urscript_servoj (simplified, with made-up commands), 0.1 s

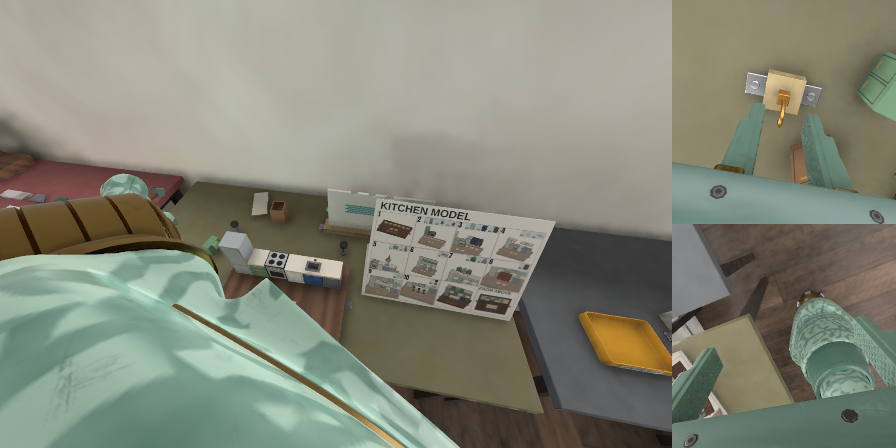R joints 112 92 -110 125 -126 110 -114, 310 -425 303, 0 0 -100, -93 -36 0, 110. L joints -23 40 61 67 76 -111 5, 76 721 80, -1 0 -100, 49 -87 0, 32. Torso joints 475. Base. Head 39 50. Camera 88 49 668, 49 40 -77, 63 -77 0
right: servoj([1.9546, 1.6137, -1.9228, 2.1764, -2.2042, 1.9147, -1.9937])
right: rq_move(0)
left: servoj([-0.4023, 0.6916, 1.0733, 1.1773, 1.3289, -1.9332, 0.0794])
left: rq_move(181)
set_torso([0.475])
set_base([0.000, 0.000, 0.0000])
set_head([0.6868, 0.8785])

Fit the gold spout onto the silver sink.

left: servoj([-0.3770, 0.6890, 1.0414, 1.1194, 1.2767, -1.8522, 0.0243])
set_base([0.000, 0.000, 0.0002])
